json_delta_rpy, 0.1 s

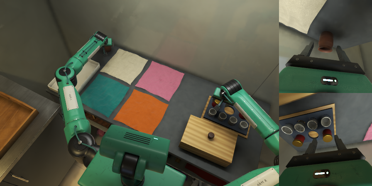R 669 -201 137, 26 1 -97, 0 100 1, 61. L 804 657 67, 51 26 -82, -46 89 -1, 80. Base. Camera -57 -93 1132, 48 27 -84, 48 -88 -1

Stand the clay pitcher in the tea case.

{"right": {"position": {"x": -17.3, "y": -1.9, "z": 1.3}, "rotation": {"roll": 0.0, "pitch": 1.3, "yaw": 0.0}}, "left": {"position": {"x": 1.9, "y": 0.7, "z": -3.3}}}
